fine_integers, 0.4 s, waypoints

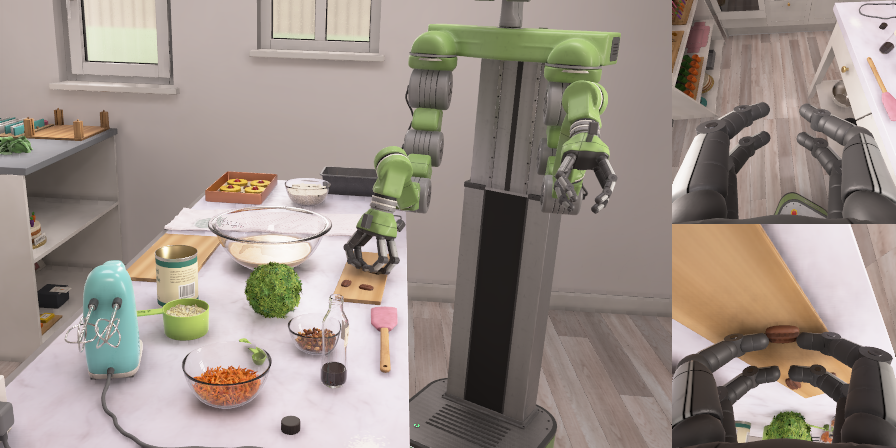R 594 -49 924, 31 -4 -95, 13 99 0, 26, tips 19 -22 130, 18 20 130, -18 12 128, -18 -12 127. L 474 386 1156, 64 30 -71, 43 -90 0, 31, tips 18 24 147, 18 -23 147, -18 -24 147, -18 23 147. Base. Camera 1854 785 1519, -77 -56 -30, -60 80 3
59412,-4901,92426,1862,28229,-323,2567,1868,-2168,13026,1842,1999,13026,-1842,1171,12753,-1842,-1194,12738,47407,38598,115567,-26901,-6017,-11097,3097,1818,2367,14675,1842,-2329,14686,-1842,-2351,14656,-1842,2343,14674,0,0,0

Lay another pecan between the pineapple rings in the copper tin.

59404,-4970,93411,1959,28230,-349,1090,1865,-1706,12881,1842,1308,12768,-1842,1135,12735,-1842,-1140,12737,47473,38578,115537,-26894,-6008,-11088,3088,1818,2377,14673,1842,-2295,14733,-1842,-2417,14673,-1842,2374,14706,-12,-17,5
